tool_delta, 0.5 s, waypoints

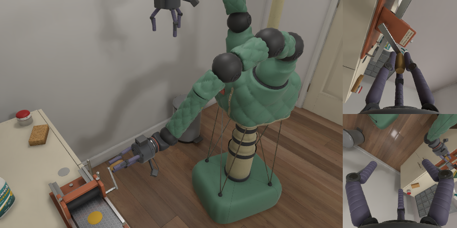R -10 339 986, 0 100 0, 35 0 -94, 102. L -201 685 624, -77 0 -64, 56 -48 -68, 22. Camera 782, 0 59 80, 100 1 0

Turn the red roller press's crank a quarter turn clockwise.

R500500500500500500501 L507470501500500549478
